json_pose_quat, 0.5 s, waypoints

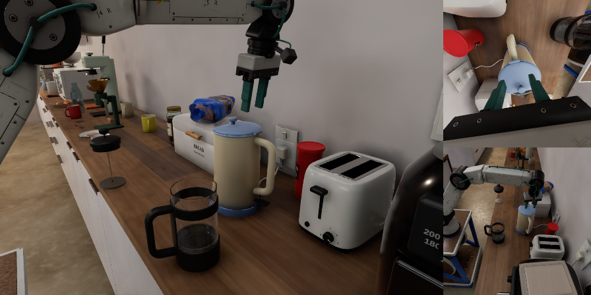R 897 -71 304, -4 17 -98, -98 -22 0, 48. Camera 439 -586 436, 54 77 -34, 81 -58 -2
{"arm": {"position": [0.897, -0.071, 0.304], "rotation": [0.057, -0.779, 0.621, 0.069], "gripper": 0.048}}

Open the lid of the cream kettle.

{"arm": {"position": [0.883, -0.011, 0.308], "rotation": [0.022, -0.781, 0.624, 0.030]}}
